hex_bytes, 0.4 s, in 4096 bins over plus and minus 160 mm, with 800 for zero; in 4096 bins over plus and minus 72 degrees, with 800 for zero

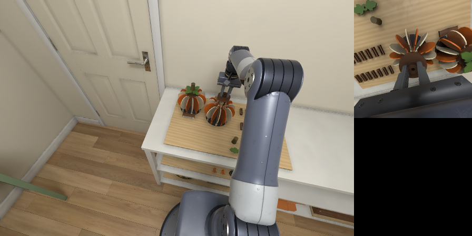R 256 556 594, -1 100 1, -98 -1 22, 22. Base. Camera 1588, 0 79 61, 100 0 0

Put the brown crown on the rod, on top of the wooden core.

7FD80485C800800800D51800800800
